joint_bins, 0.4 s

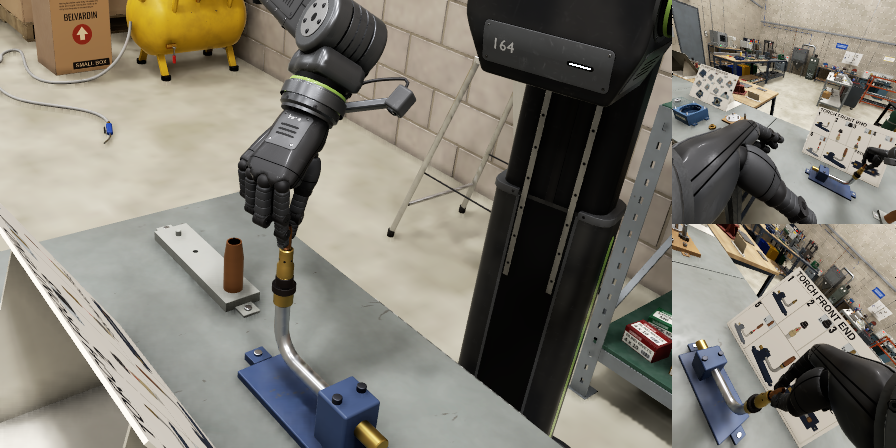R joints 89 18 -91 77 -122 67 -121, 646 -23 193, 0 0 -100, 99 11 0, 0, tips 11 31 105, 15 46 106, 5 37 61, -8 34 54, -18 33 49. L joints 59 117 -40 134 110 -39 72, 399 313 401, 32 -71 -63, -89 -45 6, 81, tips 13 10 103, 18 -89 104, 3 -89 105, -11 -90 102, -24 -88 86. Torso joints 825. Base. Camera 1141 381 570, -71 -50 -49, -61 79 9

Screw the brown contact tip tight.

128 128 128 128 128 128 128 21 124 113 132 125 143 133 128 128 128 128 128 128 128 128 128 128 128 128 128 128 128 128 255 128 128 128 128 128 128 128 128 128 128 128 128 128 128 128 128 128 128 128
